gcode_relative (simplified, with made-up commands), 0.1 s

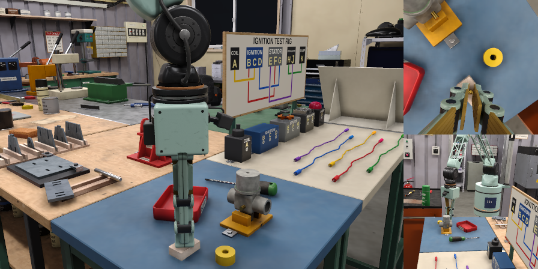R 654 -462 39, 0 0 -100, -71 -71 0, 7. Camera 272 -836 359, 73 63 -25, 65 -76 -1

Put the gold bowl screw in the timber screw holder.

G91 G1 X0.0 Y0.0 Z0.0 A0.0 B0.0 C0.0 S19.7
